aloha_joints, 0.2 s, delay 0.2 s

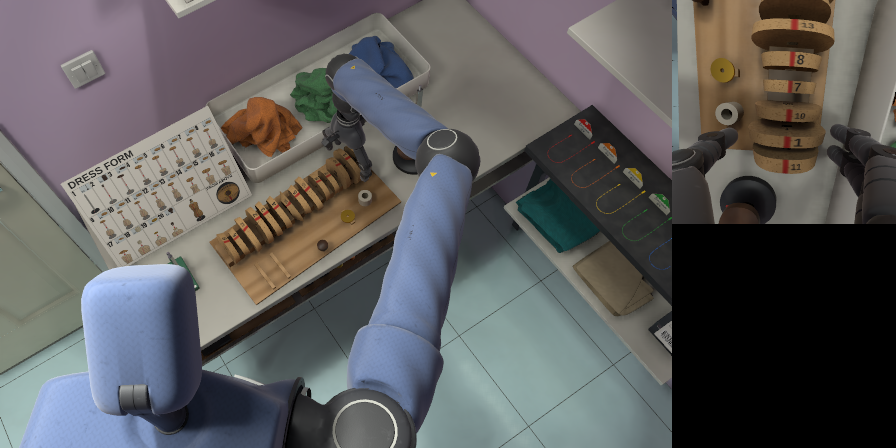R joints 80 12 -108 55 -69 5 89, 928 -63 91, -3 3 -100, 69 72 0, 120, tips 0 -72 177, 15 70 178, -15 70 178. Torso joints 912. Base. Camera -58 -271 1668, 44 12 -89, 16 -99 -5
[1.395, 0.202, -1.877, 0.956, -1.196, 0.085, 1.553, 0.79, 0.000, -0.072, 0.177, 0.015, 0.070, 0.178, -0.015, 0.070, 0.178, 0.912, 0.000, 0.000, 0.000]

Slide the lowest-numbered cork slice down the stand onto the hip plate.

[1.357, 0.187, -1.882, 0.903, -1.165, 0.088, 1.523, 0.68, 0.000, -0.062, 0.177, 0.015, 0.067, 0.178, -0.015, 0.061, 0.178, 0.912, 0.000, 0.000, 0.000]
